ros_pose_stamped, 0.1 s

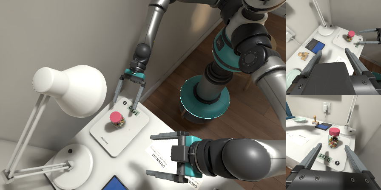R 518 253 80, 39 85 -34, 91 -42 1, 80. L 413 473 222, 69 -13 -71, -18 -98 1, 80. Camera 407 518 691, 5 -44 -90, -100 4 -8
right_pose: {position: {x: 0.5185, y: 0.2528, z: 0.0805}, orientation: {x: -0.687, y: -0.443, z: -0.486, w: 0.308}}
right_gripper: {position: 0.0800}
left_pose: {position: {x: 0.4131, y: 0.4729, z: 0.2216}, orientation: {x: 0.921, y: -0.082, z: 0.378, w: 0.037}}
left_gripper: {position: 0.0800}

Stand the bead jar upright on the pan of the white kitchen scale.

right_pose: {position: {x: 0.5099, y: 0.2376, z: 0.0955}, orientation: {x: -0.688, y: -0.444, z: -0.483, w: 0.310}}
left_pose: {position: {x: 0.4135, y: 0.4728, z: 0.2214}, orientation: {x: 0.922, y: -0.082, z: 0.378, w: 0.037}}
